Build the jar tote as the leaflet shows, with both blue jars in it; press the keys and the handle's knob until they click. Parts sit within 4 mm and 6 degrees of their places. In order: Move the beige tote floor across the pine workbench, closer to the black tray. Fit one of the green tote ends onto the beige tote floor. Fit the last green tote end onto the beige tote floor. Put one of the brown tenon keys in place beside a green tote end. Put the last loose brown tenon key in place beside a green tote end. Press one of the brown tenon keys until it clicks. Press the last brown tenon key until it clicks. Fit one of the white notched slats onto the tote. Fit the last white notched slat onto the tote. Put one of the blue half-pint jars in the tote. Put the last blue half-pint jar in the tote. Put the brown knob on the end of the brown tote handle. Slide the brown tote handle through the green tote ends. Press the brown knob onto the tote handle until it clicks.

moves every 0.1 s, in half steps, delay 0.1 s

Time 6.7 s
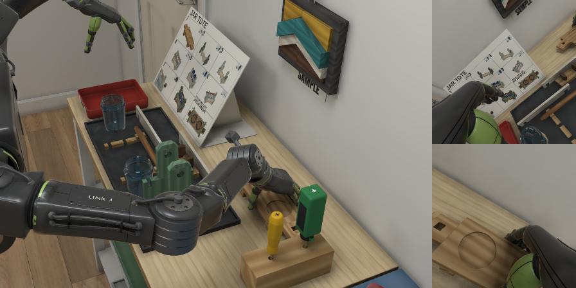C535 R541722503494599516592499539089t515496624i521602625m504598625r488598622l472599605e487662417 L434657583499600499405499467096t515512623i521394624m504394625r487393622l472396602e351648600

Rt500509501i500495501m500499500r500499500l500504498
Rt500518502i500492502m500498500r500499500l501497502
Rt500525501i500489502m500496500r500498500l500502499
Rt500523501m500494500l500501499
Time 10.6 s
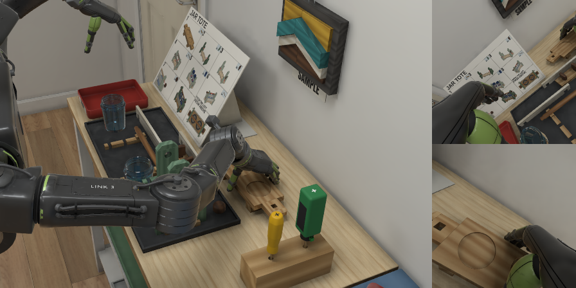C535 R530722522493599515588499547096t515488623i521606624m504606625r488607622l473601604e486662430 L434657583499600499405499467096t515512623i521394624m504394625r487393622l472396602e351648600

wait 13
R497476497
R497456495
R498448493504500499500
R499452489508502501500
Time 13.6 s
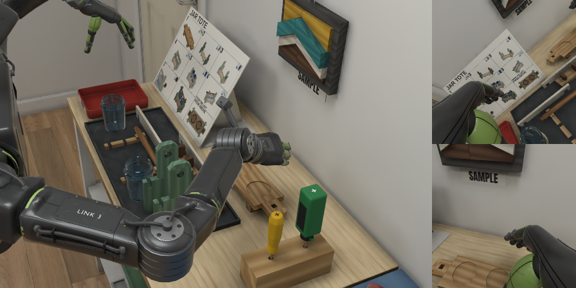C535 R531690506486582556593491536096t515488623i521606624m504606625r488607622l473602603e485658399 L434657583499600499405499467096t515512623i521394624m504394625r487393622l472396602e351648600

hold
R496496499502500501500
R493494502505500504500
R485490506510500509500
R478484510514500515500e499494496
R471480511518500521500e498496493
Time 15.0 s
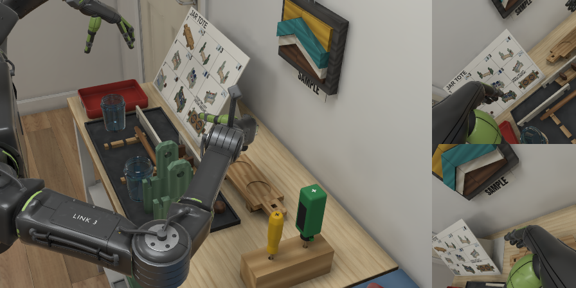C535 R511668516455521587587534537096t515488623i521606624m504606625r488607622l472603603e483657394 L434657583499600499405499467096t515512623i521394624m504394625r487393622l472396602e351648600

R466416495543506573500e493504483
R474416489542506577500e492506480
R482418484541506579500e492504480
R491422476540506583500e490504478
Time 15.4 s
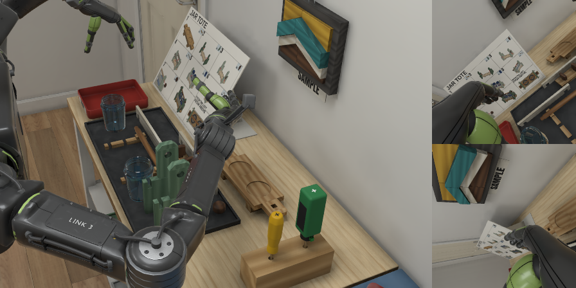C535 R504648515462469587561562548096t515488623i521606624m504606625r488607622l472603603e482657390 L434657583499600499405499467096t515512623i521394624m504394625r487393622l472396602e351648600

R499430472539504587500e490502478
R506442468538504590500
R513454466535504592500
R518468466531504592500
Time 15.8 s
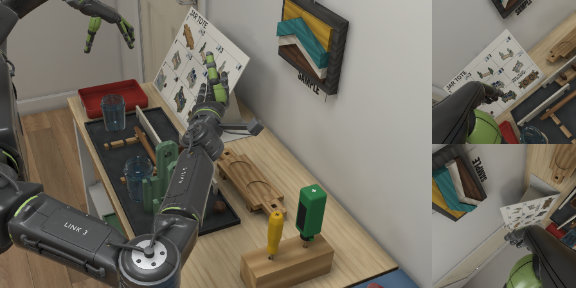C535 R507633509501433574518573566096t515488623i521606624m504606625r488607622l472603603e480657386 L434657583499600499405499467096t515512623i521394624m504394625r487393622l472396602e351648600

R518482464528504594500
R518494466524504592500
R514508469522502592500e489504482
R507522473519502589500e490510486
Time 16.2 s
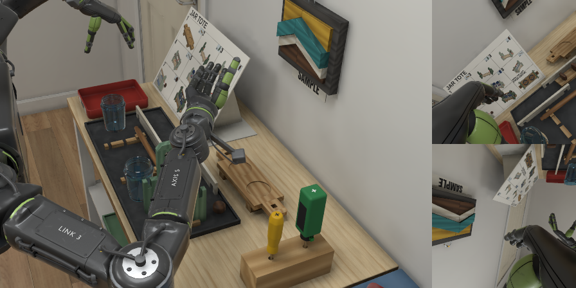C535 R513631502551438559474555580096t515488623i521606624m504606625r488607622l472603603e477656381 L434657583499600499405499467096t515512623i521394624m504394625r487393622l472396602e351648600

R500534475516502585500e489506484
R493538477513502582500e489502484
R488544479509504581500e490500484
R479546480506502576500e490500486
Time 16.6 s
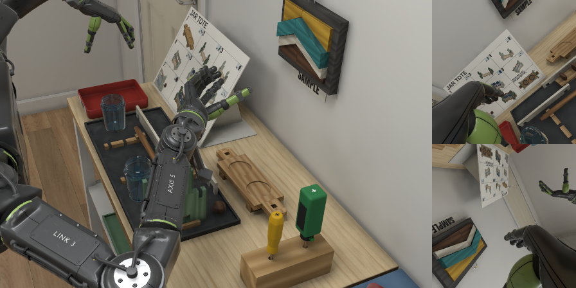C535 R514640496581475553451520585096t515488623i521606624m504606625r488607622l472603603e475657377 L434657583499600499405499467096t515512623i521394624m504394625r487393622l472396602e351648600

R474546483504502571500
R470544484502502564500
R467544485499502559500
R465538486499502552500e494502494
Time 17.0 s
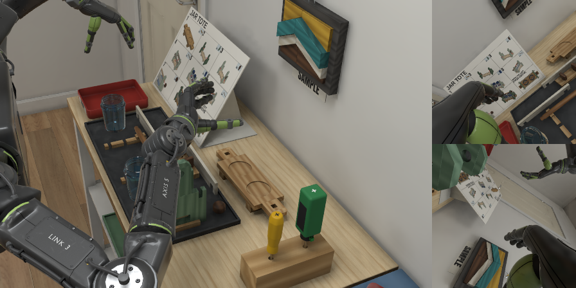C535 R509652493585517550450492586096t515488623i521606624m504606625r488607622l472603603e473657374 L434657583499600499405499467096t515512623i521394624m504394625r487393622l472396602e351648600

R464534488498502546500
R466530489498502539500
R472522489498502533500
R478518491498500527500
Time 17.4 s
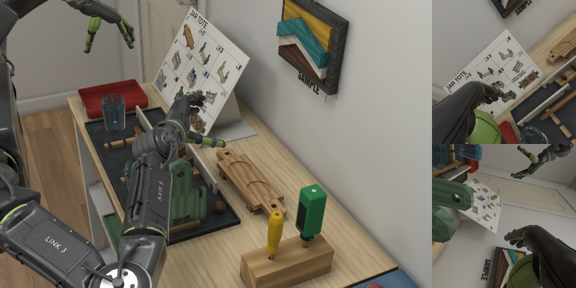C535 R501661490575545548457478588096t515488623i521606624m504606625r488607622l472603603e472657372 L433657583499600499405499467096t515512623i521394624m504394625r487393622l472396602e351648600

R484512492498500518500
R489506496499500510500
R492502497
hold
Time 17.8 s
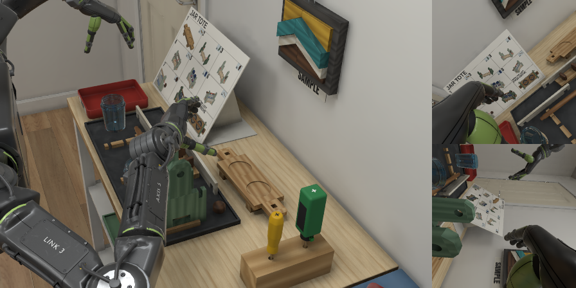C535 R498664489569554547460474588096t515488623i521606624m504606625r488607622l472603603e471656371 L433657583499600499405499467096t515512623i521394624m504394625r487393622l472396602e351648600

R499498497500500500500
R501498498
R501498498
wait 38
R499498497497500503500t500504501i500497501m500498500r500498500l500498501
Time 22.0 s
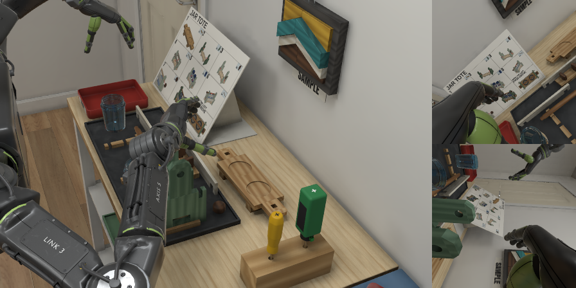C535 R498664489569554547460474588096t515488623i521606624m504606625r488607622l472603603e471656371 L433657583499600499405499467096t515512623i521394624m504394625r487393622l472396602e351648600

R497500497494500506500t500518502i500484501m500488500r500488500l500490505
R492502497489500509500r500488500l500490505
R487506496484498510500t500513501i500489500m500488500r500488500l500489504
R477510492481498513500t500510500i500489500m500488500r500488500l500489502
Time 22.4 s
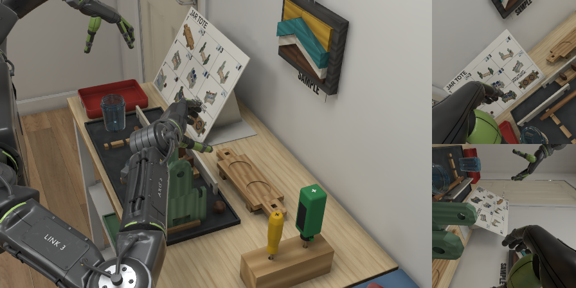C535 R496665489567560544461478589074t515504625i521590625m504595625r488595622l472593608e472655372 L433657583499600499405499467096t515512623i521394624m504394625r487393622l472396602e351648600

R472516489480498515500t500511500i500488500m500488500r500488500l500487501
R468518487480498515500t500511500i500489500m500488500r500488500l500489500
R471516486480498515500t500509500i500495500m500488500r500488500l500497500
R473514487480498515500t500502500i500495500m500495500r500495500l500496500
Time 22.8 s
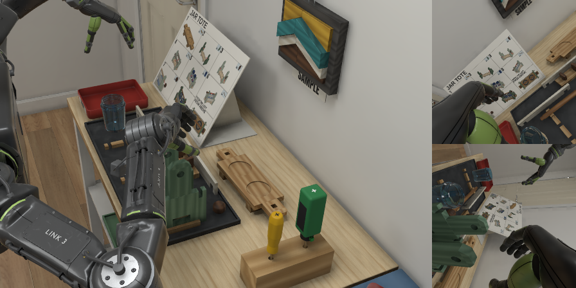C535 R490669486559573535461487591047t515517625i521577626m504580626r488580622l473577609e473651374 L433657583499600499405499467096t515512623i521394624m504394625r487393622l472396602e351648600

R477512488480498515500t500503500i500496500m500495500r500495500
R482508492480498515500t500503499m500499500
R485506493483498513500t501510498i500495499m500496499
R491506495486498510500t500504499i500497499m500499499
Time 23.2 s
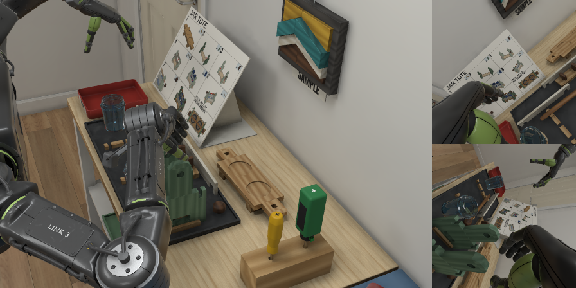C535 R485672484550583524461497592037t515521624i521573626m504574625r488573622l473575610e475648377 L433657583499600499405499467096t515512623i521394624m504394625r487393622l472396602e351648600

R495506496489498507500t500498500i500501500m500499500
R499512497494498504500
R499520497
R499522497
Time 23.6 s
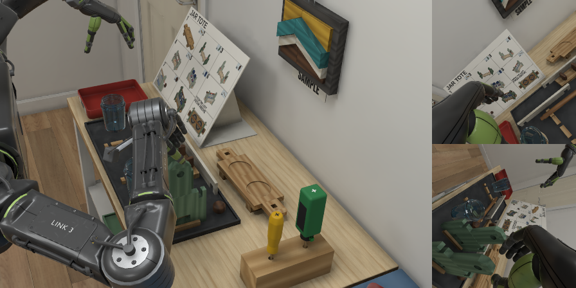C535 R484674484546587520459501591036t515522624i521572625m504573625r488573622l473575610e477647380 L433657583499600499405499467096t515512623i521394624m504394625r487393622l472396602e351648600

R499518497
R499510497
hold
hold
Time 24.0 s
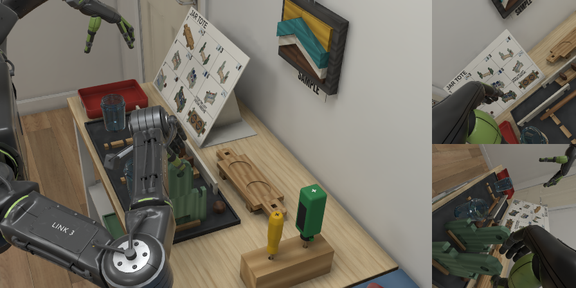C535 R484678483546587520459501591036t515521624i521573625m504572625r488573622l473575610e477649379 L434657583499600499405499467096t515512623i521394624m504394625r487393622l472396602e351648600

hold
R501512496497500501500
R501528496
R499538496
R499538496500502500500
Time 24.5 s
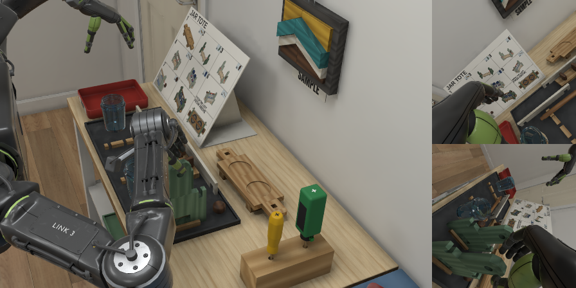C535 R485681483546587519459502591036t515521624i521573625m504572625r488573622l473575610e477651379 L433657583499600499405499467096t515512623i521394624m504394625r487393622l472396602e351648600

R499534497
R498532499
R499530497
R499526497
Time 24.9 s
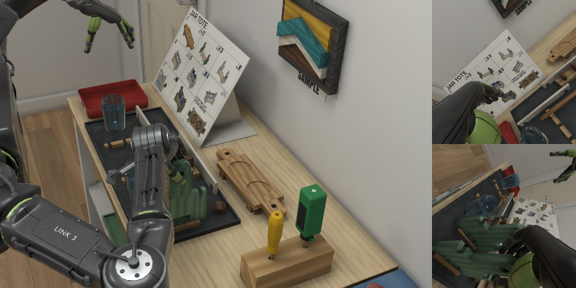C535 R484689483546587518460502592036t515521624i521573625m504572625r488573622l473575610e476655378 L433657583499600499405499467096t515512623i521394624m504394625r487393622l472396602e351648600

R499514497
hold
hold
hold
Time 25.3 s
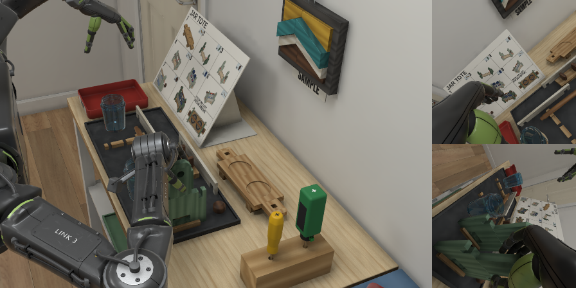C535 R484693483546587518460502592036t515521624i521573625m504572625r488573622l473575610e475657378 L433657583499600499405499467096t515512623i521394624m504394625r487393622l472396602e351648600

Rt500504500i500495500m500495500r500495500l500496500
hold
Ri500495500m500495500r500495500l500496500
Rt500503500i500495500m500495500r500495500l500495500
Ri500495500m500495500r500495500l500495500
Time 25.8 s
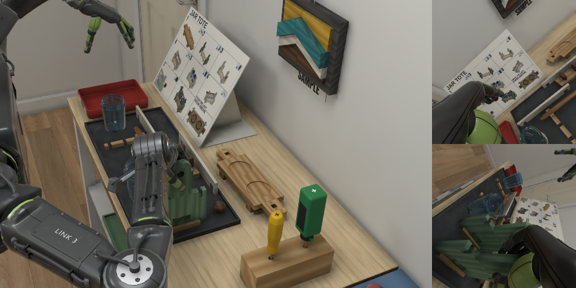C535 R484693483546587518460502592027t515525624i521567625m504567625r488567622l473570610e475656378 L433657583499600499405499467096t515512623i521394624m504394625r487393622l472396602e351648600

Rt500503500i500495500m500495500r500495500l500495500
Rt500503500i500495500m500495500r500495500l500494500
Rt500503500i500495500m500495500r500495500l500494500
Rt500504500i500495500m500495500r500495500l500494500
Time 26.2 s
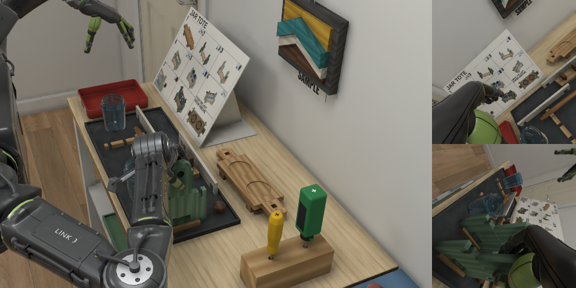C535 R484693483546587518460502592017t516529624i521560625m504560625r488560622l473563610e475656378 L433657583499600499405499467096t515512623i521394624m504394625r487393622l472396602e351648600

Rt499504500i500495500m500495500r500495500l500494500
Rt499499500i500494500m500497500r500494500l500494500
Rt500505499i500498499m500499499
Rt501514496i499496497m500498498r500498499
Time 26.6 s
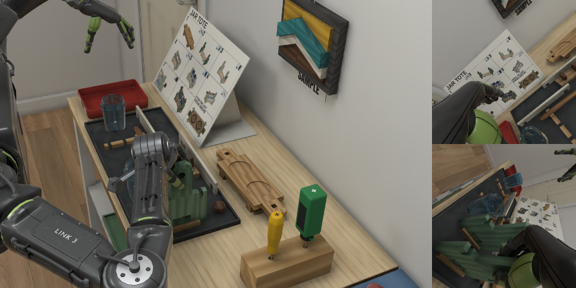C535 R484693483546587518460502592013t515528625i521555626m504556626r487555622l473555610e475656378 L433657583499600499405499467096t515512623i521394624m504394625r487393622l472396602e351648600

Rt502523493i499493497m501496498r500497499
Ri499492497
Ri500490497m500494498r501496498l500498499
Rr501495498
hold
Rm501495498r500497498
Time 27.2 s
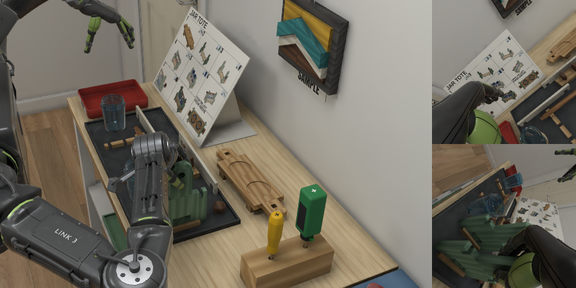C535 R484693483546587518460502592010t515530624i522555625m504555625r487555622l472554609e475656378 L433657583499600499405499467096t515512623i521394624m504394625r487393622l472396602e351648600

Rm501496498r500496498
hold
R501490498
R501474498500500500500
R503462499
R503458497
R521464494
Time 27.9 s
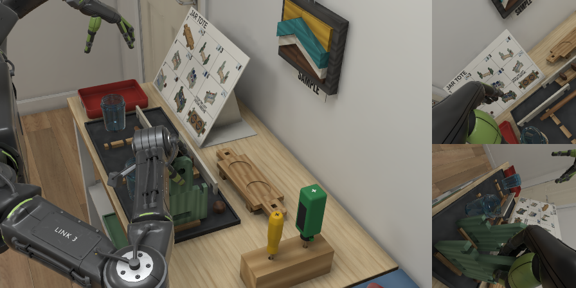C535 R485689483546587518460502591010t516531624i522556626m504555625r487554622l473553609e476655378 L434657583499600499405499467096t515512623i521394624m504394625r487393622l472396602e351648600

R547470490
R572474486
R590476483498498499500e503488503
R597478481
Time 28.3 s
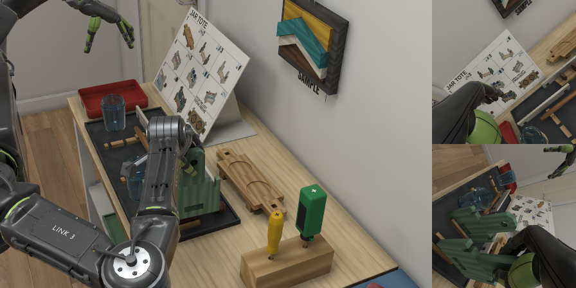C535 R494682482545587518460502591010t517531624i522556626m504555625r487553622l473553609e476652378 L433657583499600499405499467096t515512623i521394624m504394625r487393622l472396602e351648600

R599482482
R598488484501500498500
R599494488t500520493i498489495r501498499
R599500493
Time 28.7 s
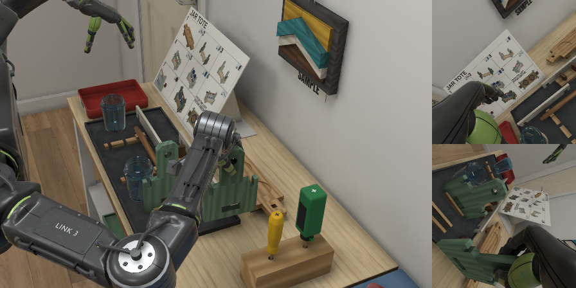C535 R515679479545587518458503591010t517531624i522556626m504555625r487553622l473553609e478652382 L434657583499600499405499467096t515512623i521394624m504394625r487393622l472396602e351648600

R599504501501498498500
R594510510e526500561
R587520518500498500500e527500572
R567528520e519506563
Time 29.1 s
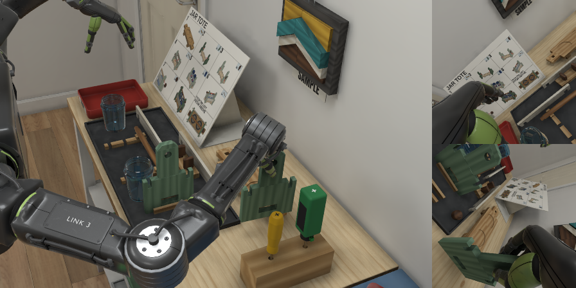C535 R537680479545587519457502590010t517532624i520557625m504556625r487553621l473553609e483653392 L434657583499600499405499467096t515512623i521394624m504394625r487393622l472396602e351648600

R539540517t499519493e513514544
R515538511501500496500
R502536507
R497520501501500498500
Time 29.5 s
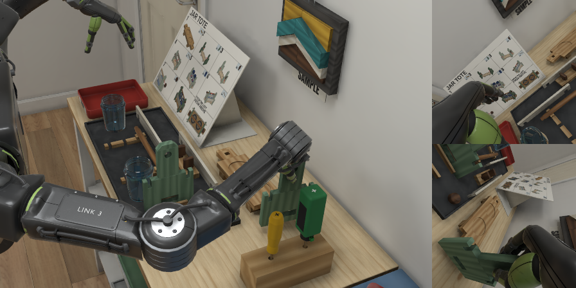C535 R547688484544587520456502590010t517532624i520557626m504556625r487553621l473553609e485656402 L434657583499600499405499467096t515512623i521394624m504394625r487393622l472396602e351648600

R496508499
hold
R498498499t498519493m500495497
hold
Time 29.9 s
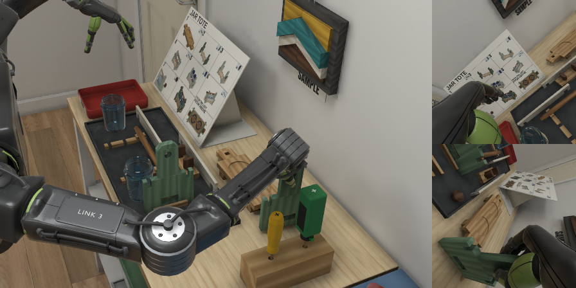C535 R546691484545587520456502590010t517532624i520557626m504556625r487553621l473553609e485657402 L434657583499600499405499467096t515512623i521394624m504394625r487393622l472396602e351648600

hold
L499500497
L501504498498502499500
L505508497497504497500
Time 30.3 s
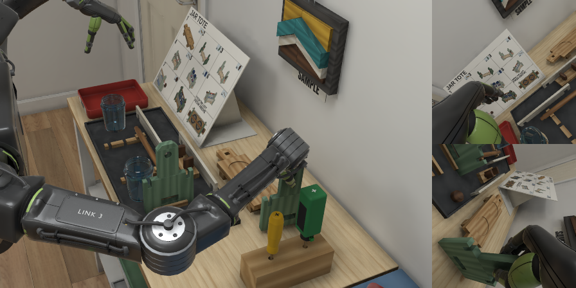C535 R546691484545587520456502590010t516532624i520557626m504556625r487554621l473553609e485657402 L434657583499600499405499468096t515512623i521394624m504394625r487393622l472396602e351648600

L508512496497506497500
L511516493497508497500e508528503
Rt497519494 L516520490496510494500e518538502
L524522485494514494500e520542502
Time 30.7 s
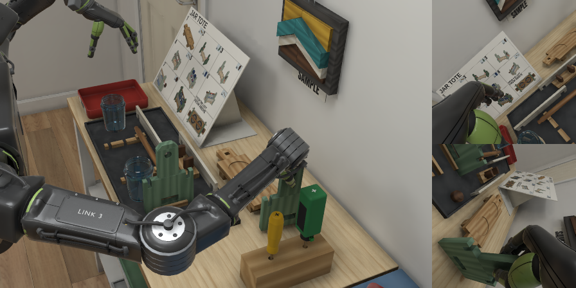C535 R546691484545587520456502590010t516532624i520557626m504556625r487554622l473553609e485657402 L436661582501600496404500472096t515512623i521394624m504394625r487393622l472396602e352653600

L528526480494516494500e523542501
L535524471494520492500e534542501
L542524461497524491500e542546501
L547522452497526489500e551544498
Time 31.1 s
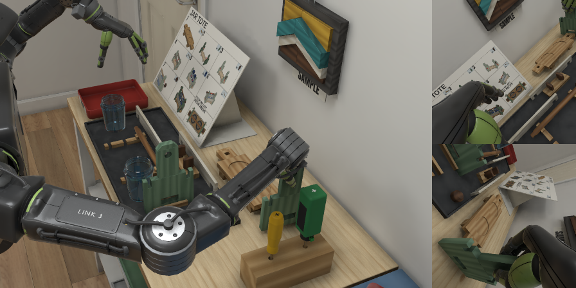C535 R546691484545587520456502590010t515532624i520557625m504556625r487554622l473553609e485657402 L443666578506599491401505486096t515512623i521394624m504394625r487393622l472396602e357662600

L551518441499530489500e562542497
L557514430502534488500e571534496
L559508418504538487500e575526495
L557502409507540485500e583518492
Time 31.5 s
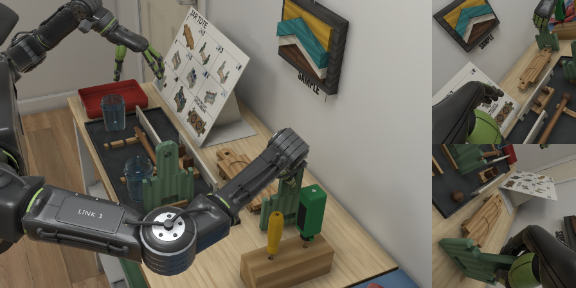C535 R546691484545587520456502590010t515532624i520557625m504556625r487554622l473553609e485657402 L456671565511599489401512509096t515512623i521394624m504394625r487393622l472396602e370670600

L555498402509540484500e586508488
L549494396513542485500e587496487
L542490394518544485500e587486485
L536490392520542484500e583478483
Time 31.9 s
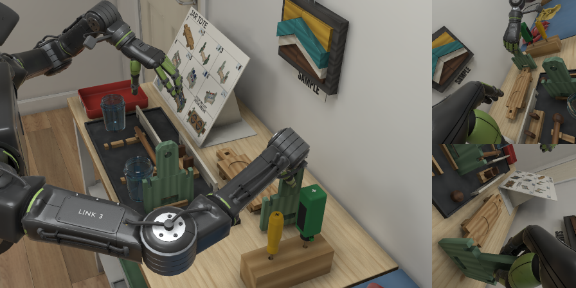C535 R547691484545587520456502590010t515532624i520557625m504556625r487554622l473553609e485657402 L468670544518598493411519541096t515512623i521394624m504394625r487393622l472396602e389672598

L528492396522540484500e583470477
L519492399524540485500e575464478
L512496407526538485500e566458478
L509498416526534485500e561456474
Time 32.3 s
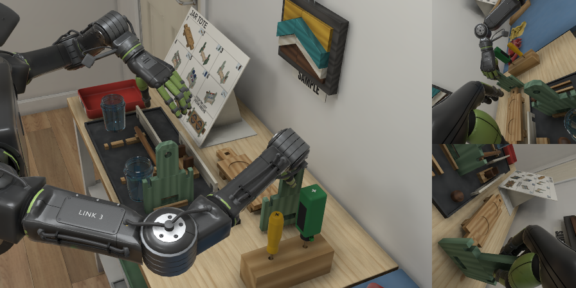C535 R547691484545587520456502590010t515532624i520557625m504556625r487554622l473553609e485657402 L474669522529596504430518569096t515512623i521394624m504394625r487393622l472396602e407665593

L505500428525530487500e552458477
L499502439523528489500e544460475
L498504449522524490500e537460477
L497506459520520492500e530460480
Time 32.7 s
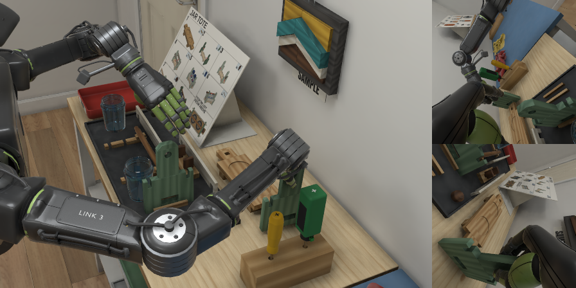C535 R547691484545587520456502590010t515532624i520557625m504556625r487554622l473553609e485657402 L476670508539591514449509585096t515512623i521394624m504394625r487393622l472396602e419656588

L497504470515516492500e520468485
L497504478512512496500e514478490
L496500486508508496500
Rt498520493i500488496m500496499r500498499 L496502494
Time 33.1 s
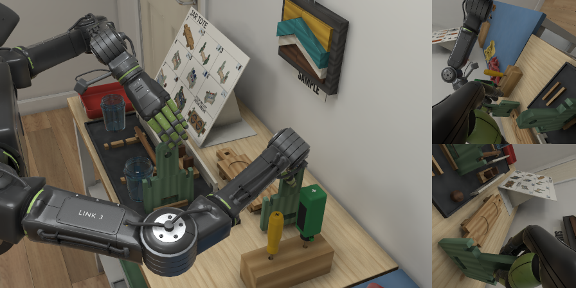C535 R547691484545587520456502590010t515532624i520557625m504556625r487554622l473553609e485657402 L476671502545587520459500591096t515512623i521394624m504394625r487393622l472396602e424648584

hold
L498498499500500500500
hold
hold
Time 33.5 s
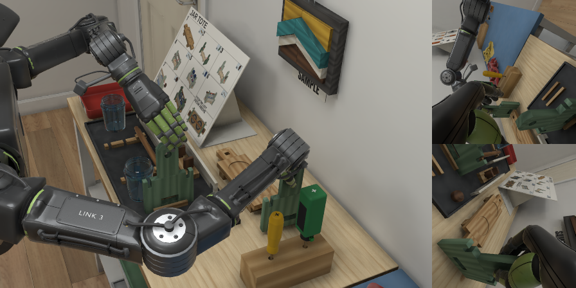C535 R547691484545587520456502590010t515532624i520557626m503556625r487554622l473553609e485658402 L476671501545587520459500591096t515512623i521394624m504394625r487393622l472396602e424648583

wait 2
L495496503
hold
L496496501
hold
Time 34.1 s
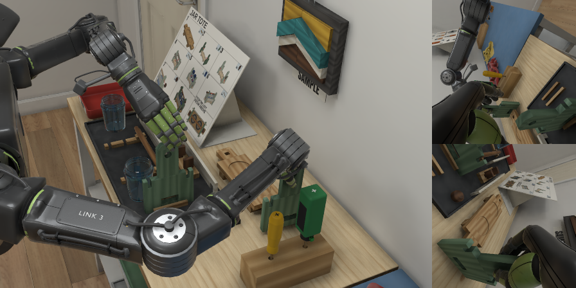C535 R547691484545587520456502590010t515532624i521557626m503556625r487554622l473553609e485658402 L476671501545587520459500591096t515512623i521394624m504394625r487393622l472396602e424647584

hold
R496498501498496499500 Lt500497501i500503501m500504500r500504500l500502501
R493500502498494499500 L498496499501502498500t500489501i500512501m500512500r500512500l500509505
R492502504498492499500 L497494501501504498500t500488501m500512500r500512500l500508504
R494504504496492501500 L497492501501506498500t500488500i500511500m500512500r500512500l501507503
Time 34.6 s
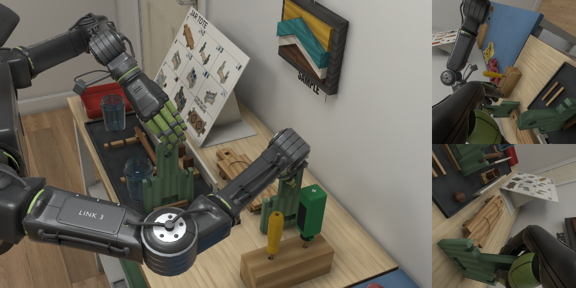C535 R546692484545587521454503589010t515532624i521557626m503556625r487554622l473553609e485658403 L476671501546587520460500592093t515507624i521400626m504399625r488399622l472399604e424647584

R494502504496492501500 L498494499501504498500t500489500i500511500m500512500r500512500l501511503
R492502504498492499500 L498498499503504499500t500488500i500512500m500512500r500512500l500513502
R493502502498492499500 L496504499t500488500i500511500m500512500r500512500l499510500
R493502502498494499500 L496506499500498500500t500489500i500511500m500512500r500512500l499506499
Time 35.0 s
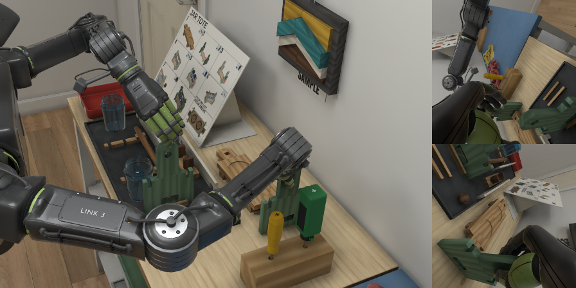C535 R545693485543588521448505585010t515532624i521557626m503556625r487554622l473553609e486658405 L476670501547586519463499593061t515492625i521416626m504416625r488415622l473416611e424647584

R495498503498496499500m501495498r501498500l499500500 L496508499497496501500t500491500i500505500m500505500r500505500l500501499
L497506501497496501500t500498500i500505500m500504500r500504500l500504500
L497504501499496502500t500497500
L497504501t500497499i500504499
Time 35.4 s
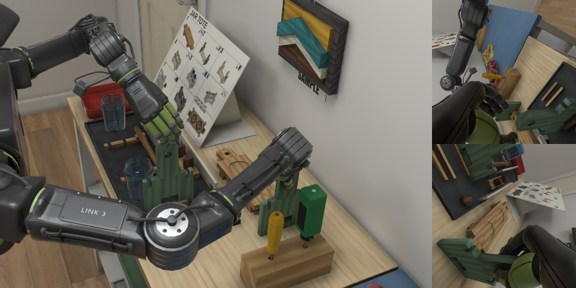C535 R545693485542588522445506583010t515532624i521557626m504556626r488555622l472553609e486658406 L476672501546586519461500592040t515481625i521425626m504426625r488425622l473422609e424648584

L498506499t500498500i500501500
L498510499
L496512501
L496512501
